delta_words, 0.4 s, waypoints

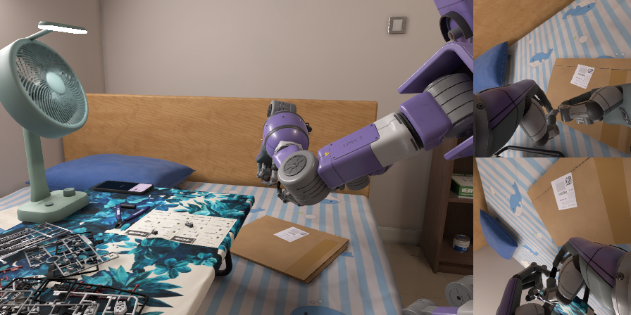R 126 337 1068, -96 -25 15, -22 95 21, 15, tips 17 26 107, 18 67 108, 6 45 63, -10 43 56. L 102 346 1059, -7 90 -44, 24 -41 -88, 0, tips 18 -36 106, 19 -56 107, 7 -45 63, -10 -43 56. Camera 563, 0 24 97, 100 -1 0

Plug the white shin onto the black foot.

R left 1 up 1 near 1 tipaway 0 close 15t500503498i500496499m500500501r500500501 L left 3 tipaway 0t502496499i501504498m500500500r500500500
